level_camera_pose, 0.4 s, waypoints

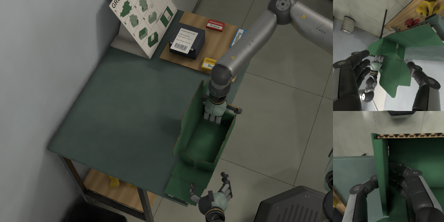R 106 1548 883, -3 100 7, -37 5 -93, 4, tips 0 -16 142, 23 7 145, 0 5 145, -23 4 145. L 70 1470 577, -5 51 86, -99 11 -13, 87, tips 0 53 145, 23 -51 147, 0 -51 147, -23 -51 147. Base. Camera 2371, -4 86 51, 100 5 0
R527887471497600507463505407004t500500500i500500500m500500500r500500500 L518867394495551586401511487087t500500500i500500500m500500500r500500500 B500500500

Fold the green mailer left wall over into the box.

R527887471497600507463506407000t500523488i500489495m500487494r500489495 L516871385478552583410522462090t500501500i500498500m500498500r500499500
